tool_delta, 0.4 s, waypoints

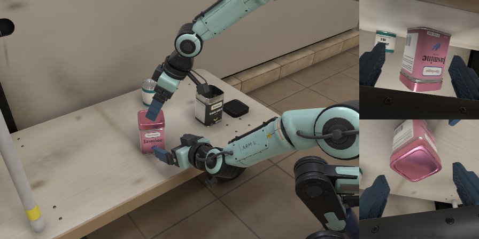R -59 527 783, -38 92 12, -29 0 -96, 94. L -17 637 735, -53 41 74, -81 0 -59, 94. Camera 942, 0 59 81, 100 0 0

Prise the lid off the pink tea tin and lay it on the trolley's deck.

R491489505483498462500 L500500500500500500500
